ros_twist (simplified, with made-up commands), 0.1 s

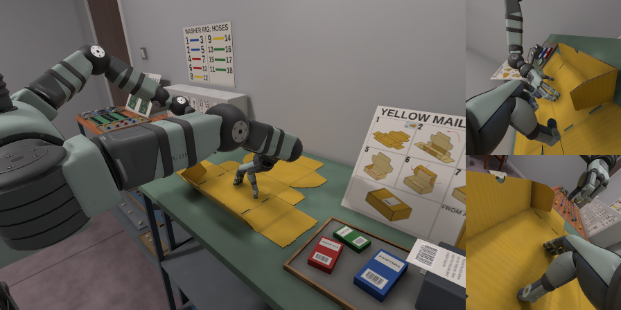R 564 -36 863, -13 6 -99, 8 100 5, 81, tips 13 -11 102, 18 89 104, 3 90 105, -11 90 102. L 543 114 952, 11 -18 -98, -12 97 -20, 31, tips 13 -10 91, 13 -69 91, 5 -37 62, -9 -34 55. Base. Camera 79 -575 1317, 58 70 -41, 75 -66 -6

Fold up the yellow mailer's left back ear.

right_twist: {linear: {x: 0.000, y: 0.000, z: 0.000}, angular: {x: 0.00, y: 0.00, z: 0.00}}
right_gripper: {position: 0.073}
right_thumb: {thumb_x: 0.000, thumb_y: 0.000, thumb_z: 0.000}
right_index: {index_x: 0.000, index_y: 0.000, index_z: 0.000}
right_middle: {middle_x: 0.000, middle_y: 0.000, middle_z: 0.000}
right_ring: {ring_x: 0.000, ring_y: 0.000, ring_z: 0.000}
left_twist: {linear: {x: 0.198, y: 0.078, z: -0.060}, angular: {x: 0.03, y: -0.22, z: 0.01}}
left_gripper: {position: 0.031}
left_thumb: {thumb_x: 0.000, thumb_y: 0.000, thumb_z: 0.000}
left_index: {index_x: 0.000, index_y: 0.000, index_z: 0.000}
left_middle: {middle_x: 0.000, middle_y: 0.000, middle_z: 0.000}
left_ring: {ring_x: 0.000, ring_y: 0.000, ring_z: 0.000}
cmd_vel: {linear: {x: 0.000, y: 0.000}, angular: {z: 0.00}}
